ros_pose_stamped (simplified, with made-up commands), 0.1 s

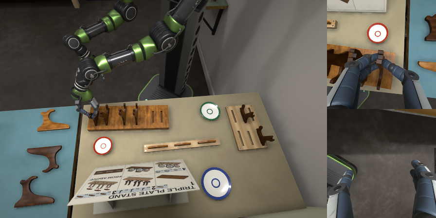R 486 -283 879, 33 -1 -94, 64 -73 23, 126, tips 0 -75 146, 12 74 147, -12 74 147. L 690 -57 976, 32 35 -88, 60 -80 -10, 3, tips 0 8 143, 12 -12 147, -12 -11 146. Base. Camera 836 407 1759, -41 -21 -89, -52 86 4
right_pose: {position: {x: 0.4863, y: -0.2828, z: 0.8788}, orientation: {x: 0.917, y: 0.362, z: 0.155, w: 0.065}}
right_gripper: {position: 0.1261}
right_thumb: {thumb_x: 0.0000, thumb_y: -0.0748, thumb_z: 0.1456}
right_index: {index_x: 0.0115, index_y: 0.0736, index_z: 0.1467}
right_middle: {middle_x: -0.0115, middle_y: 0.0736, middle_z: 0.1467}
left_pose: {position: {x: 0.6897, y: -0.0573, z: 0.9761}, orientation: {x: -0.923, y: -0.296, z: -0.212, w: 0.122}}
left_gripper: {position: 0.0025}
left_thumb: {thumb_x: 0.0000, thumb_y: 0.0081, thumb_z: 0.1431}
left_index: {index_x: 0.0115, index_y: -0.0116, index_z: 0.1467}
left_middle: {middle_x: -0.0115, middle_y: -0.0114, middle_z: 0.1464}
base: {forward: 0.0000, left: 0.0000, turn_left: 0.000}

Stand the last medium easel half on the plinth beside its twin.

right_pose: {position: {x: 0.4866, y: -0.2825, z: 0.8786}, orientation: {x: 0.917, y: 0.362, z: 0.155, w: 0.065}}
left_pose: {position: {x: 0.6783, y: -0.0620, z: 0.9561}, orientation: {x: -0.925, y: -0.295, z: -0.207, w: 0.123}}
left_gripper: {position: 0.0000}
left_thumb: {thumb_x: 0.0000, thumb_y: -0.0188, thumb_z: 0.1271}
left_index: {index_x: 0.0115, index_y: 0.0143, index_z: 0.1333}
left_middle: {middle_x: -0.0115, middle_y: 0.0140, middle_z: 0.1331}
base: {forward: 0.0002, left: 0.0001, turn_left: 0.001}
